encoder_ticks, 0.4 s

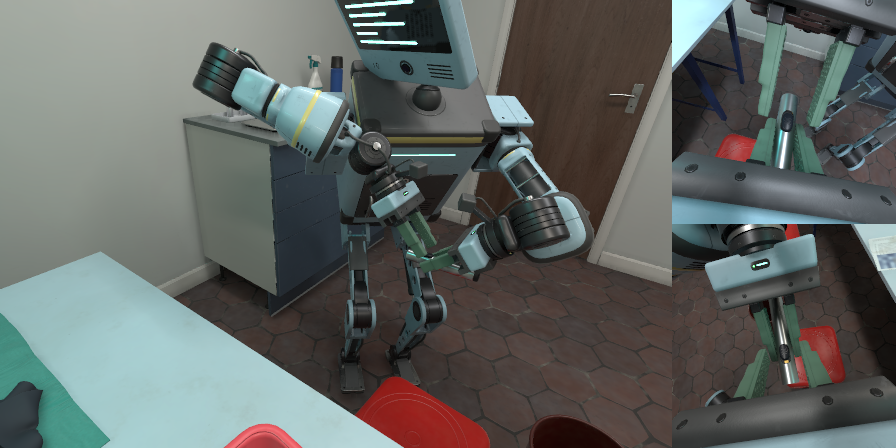R joints -12 138 51 135 70 -33 -123, 474 -86 876, 44 49 -75, 74 -67 0, 40. L joints 101 6 -52 75 -77 97 -65, 485 -73 843, -51 -57 -64, -74 67 0, 23. Torso joints 260. Camera 1066 -348 1222, -89 13 -44, 13 99 3
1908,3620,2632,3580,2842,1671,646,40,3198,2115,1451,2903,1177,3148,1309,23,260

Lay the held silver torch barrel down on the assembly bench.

1872,3595,2640,3598,2835,1636,628,34,3198,2115,1451,2902,1177,3148,1308,0,260
